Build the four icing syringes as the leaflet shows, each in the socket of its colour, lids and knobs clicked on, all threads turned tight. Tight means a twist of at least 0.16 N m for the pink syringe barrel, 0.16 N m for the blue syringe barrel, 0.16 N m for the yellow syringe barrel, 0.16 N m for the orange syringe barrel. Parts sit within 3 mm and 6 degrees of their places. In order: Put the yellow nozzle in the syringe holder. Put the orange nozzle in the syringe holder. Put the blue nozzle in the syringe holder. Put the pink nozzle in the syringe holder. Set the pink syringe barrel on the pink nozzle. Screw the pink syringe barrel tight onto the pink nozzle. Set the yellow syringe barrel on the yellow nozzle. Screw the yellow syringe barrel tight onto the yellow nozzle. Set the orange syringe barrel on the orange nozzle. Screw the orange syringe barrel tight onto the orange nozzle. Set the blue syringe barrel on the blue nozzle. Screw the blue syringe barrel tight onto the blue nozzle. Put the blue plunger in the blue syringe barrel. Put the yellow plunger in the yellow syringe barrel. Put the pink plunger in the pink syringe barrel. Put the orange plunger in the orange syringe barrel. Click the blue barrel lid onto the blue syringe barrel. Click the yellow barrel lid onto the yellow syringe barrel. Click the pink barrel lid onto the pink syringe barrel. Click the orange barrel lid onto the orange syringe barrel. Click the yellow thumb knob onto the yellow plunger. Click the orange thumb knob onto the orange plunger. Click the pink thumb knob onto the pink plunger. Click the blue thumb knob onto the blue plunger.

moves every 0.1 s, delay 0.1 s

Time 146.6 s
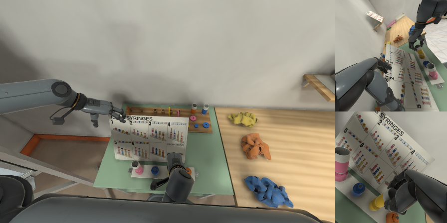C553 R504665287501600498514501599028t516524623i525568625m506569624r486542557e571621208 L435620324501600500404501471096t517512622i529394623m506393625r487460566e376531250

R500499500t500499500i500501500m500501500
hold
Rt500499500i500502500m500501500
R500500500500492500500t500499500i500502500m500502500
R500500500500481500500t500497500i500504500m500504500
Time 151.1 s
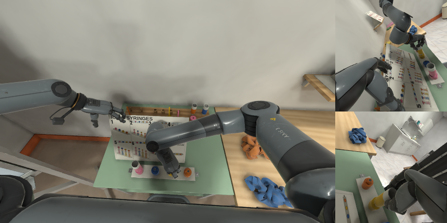C553 R506665287502600499523499403027t516525623i525568625m506568624r487542557e574581299 L435619324501600500404501471096t517512622i529394623m506393625r487460566e376531250

R500500499500555500500e545503480
R500500500500555500500
R500500500500556501500
R500500500500556501500
R500501500500555501500
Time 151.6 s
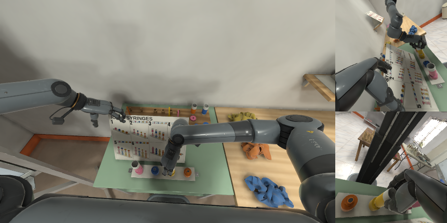C553 R506665287502600499434501425027t516525623i525568625m506568624r487542557e598583285 L435619324501600500404501471096t517512622i529394623m506393625r487460566e376531250

R500500500501553501500
R499500499501544501500
R499500499501536501500
R499500500501533500500
R499500500501532500500
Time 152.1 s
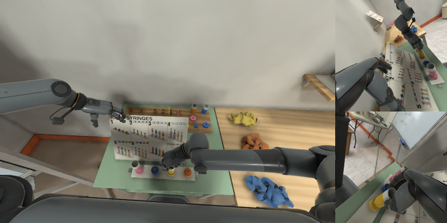C553 R505665287502600498400502499027t516524623i525568625m506568624r487542557e609592262 L435619324501600500404501471096t517512622i529394623m506393625r487460566e376531250

R499500499501532500500
R500500499501532500500
R499500500501533500500
R499500500501533500500
R500500500501532499500
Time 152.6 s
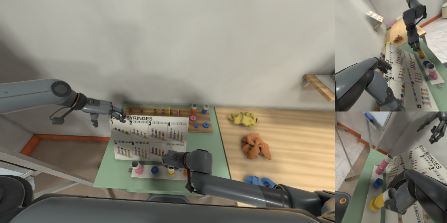C553 R504665287501600498421502562027t515524623i525568624m506568624r487542557e604607237 L435619324501600500404501471096t517512622i529394623m506393625r487460566e376531250

R500500500501530499500
R500500500500499500500t508532488r500501499
hold
hold
hold
